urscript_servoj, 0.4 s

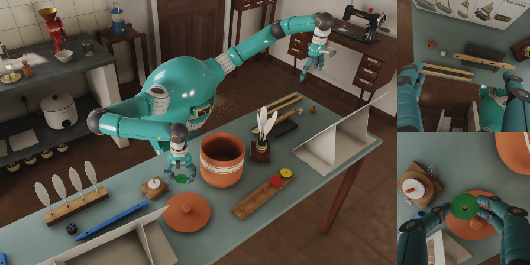R joints 115 108 -78 117 109 -91 -5, 415 -385 101, -1 2 -100, 76 65 1, 40, tips 0 -28 145, 12 28 146, -12 29 146. L joints 160 80 -105 73 -62 113 -64, 505 352 318, -1 0 -100, 0 -100 0, 126, tips 0 75 145, 12 -74 147, -12 -74 147. Torso joints 372. Base. Camera 1031 -908 1007, -54 54 -64, 71 71 0
servoj([2.0083, 1.8873, -1.3601, 2.0353, 1.8995, -1.5802, -0.0896]) # right
rq_move(174) # right
set_thumb([0.000, -0.028, 0.145]) # right
set_index([0.012, 0.028, 0.146]) # right
set_middle([-0.012, 0.029, 0.146]) # right
servoj([2.7926, 1.3900, -1.8352, 1.2720, -1.0813, 1.9729, -1.1234]) # left
rq_move(0) # left
set_thumb([0.000, 0.075, 0.145]) # left
set_index([0.012, -0.074, 0.147]) # left
set_middle([-0.012, -0.074, 0.147]) # left
set_torso([0.372])
set_base([0.000, 0.000, 0.0000])

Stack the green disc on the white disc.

servoj([2.0773, 2.2048, -1.4763, 2.2270, 1.8797, -1.5752, -0.3232]) # right
rq_move(204) # right
set_thumb([0.000, -0.019, 0.143]) # right
set_index([0.012, 0.022, 0.145]) # right
set_middle([-0.012, 0.022, 0.145]) # right
servoj([2.7927, 1.3895, -1.8353, 1.2715, -1.0823, 1.9731, -1.1240]) # left
